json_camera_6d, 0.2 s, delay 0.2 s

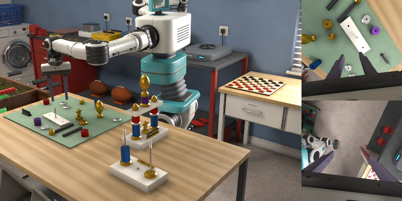R 209 -420 2269, 1 94 35, 44 -32 84, 128. L -434 -14 1595, 1 94 35, -95 12 -28, 53. Base. Camera 1506, -1 -94 -35
{"right": {"position": [0.209, -0.420, 2.269], "rotation": [-0.897, -0.146, 0.418, 0.443, -0.323, 0.836], "gripper": 0.128}, "left": {"position": [-0.434, -0.014, 1.595], "rotation": [0.306, 0.331, -0.892, -0.952, 0.120, -0.282], "gripper": 0.053}, "base": [0.000, 0.000, 0.000]}

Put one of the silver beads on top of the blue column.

{"right": {"position": [0.209, -0.420, 2.269], "rotation": [-0.897, -0.146, 0.418, 0.443, -0.323, 0.837], "gripper": 0.128}, "left": {"position": [-0.453, -0.033, 1.693], "rotation": [0.306, 0.337, -0.891, -0.952, 0.119, -0.282], "gripper": 0.053}, "base": [0.000, 0.000, 0.000]}
